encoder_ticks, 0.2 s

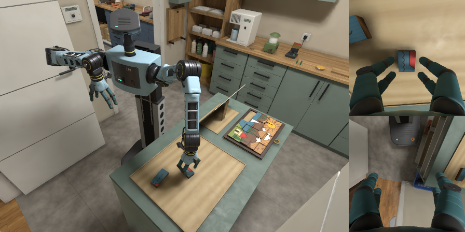R joints 111 14 -82 101 113 -98 1, 347 29 1169, 0 0 -100, 0 100 0, 112, tips 19 -66 131, 19 66 131, -19 66 131, -19 -66 131. L joints -33 137 -31 98 -23 33 127, 351 541 919, 0 0 -100, -92 38 0, 48, tips 19 32 131, 19 -32 131, -19 -32 131, -19 32 131. Torso joints 747. Base. Camera 902 726 1787, -67 -33 -66, -46 89 2
3313,2202,1113,3202,3333,934,2058,112,19,-66,131,19,66,131,-19,66,131,-19,-66,131,1678,3602,1693,3163,1787,2424,3488,48,19,32,131,19,-32,131,-19,-32,131,-19,32,131,747,0,0,2048

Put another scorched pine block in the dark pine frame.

3313,2201,1113,3200,3333,934,2058,112,19,-66,131,19,66,131,-19,66,131,-19,-66,131,1631,3582,1718,3145,1783,2402,3490,54,19,35,131,19,-35,131,-19,-34,131,-19,35,131,747,0,0,2048
